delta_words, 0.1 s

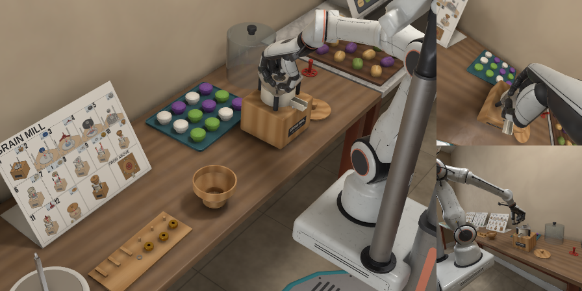R 191 1062 1584, 1 100 2, -72 0 70, 0, tips 25 51 154, 26 81 156, 9 62 94, -14 59 84, -30 58 76. Base. Camera 1275, 1 63 78, 100 -1 0

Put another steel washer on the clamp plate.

R right 3 up 2 away 10 tipaway 2 ccw 3 tipright 1 open 1t500502499i500498499m500500501r500500500l501500501 B500500500
